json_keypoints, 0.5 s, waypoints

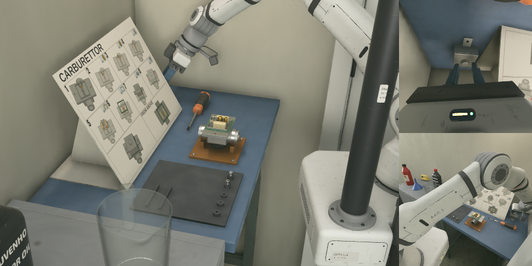R 545 576 52, -3 55 -84, -100 -5 0, 30. Base. Camera -892 428 699, 87 2 -49, 3 -100 2
{"arm": {"points": [547.7, 509.9, 152.7, 569.4, 576.8, 52.4, 519.9, 574.6, 52.5]}, "base": [0.0, 0.0, 0.000]}

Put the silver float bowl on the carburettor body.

{"arm": {"points": [550.0, 520.3, 142.8, 571.3, 587.2, 42.4, 521.8, 584.4, 42.2]}}
